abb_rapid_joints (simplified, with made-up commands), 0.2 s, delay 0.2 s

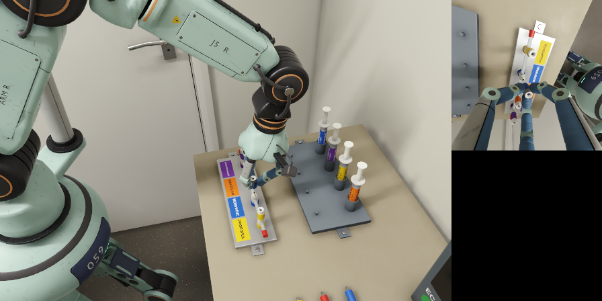R joints -21 24 99 -4 62 -165, 408 156 95, -19 -8 -98, -97 -14 20, 10, tips 0 -13 146, 11 7 147, -12 7 146. Torso joints 255. Base. Camera 517 -303 650, -24 67 -70, 96 25 -9
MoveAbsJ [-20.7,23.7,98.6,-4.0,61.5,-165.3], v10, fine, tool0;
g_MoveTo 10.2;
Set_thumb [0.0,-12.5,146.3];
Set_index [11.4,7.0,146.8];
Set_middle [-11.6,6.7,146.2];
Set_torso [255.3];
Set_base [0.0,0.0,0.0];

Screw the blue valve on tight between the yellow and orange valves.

MoveAbsJ [-22.5,29.1,93.9,-8.1,66.7,-160.7], v150, fine, tool0;
g_MoveTo 0.0;
Set_thumb [0.0,-8.3,144.3];
Set_index [6.5,3.4,144.4];
Set_middle [-7.0,4.1,144.2];
Set_base [-0.1,0.0,0.0];
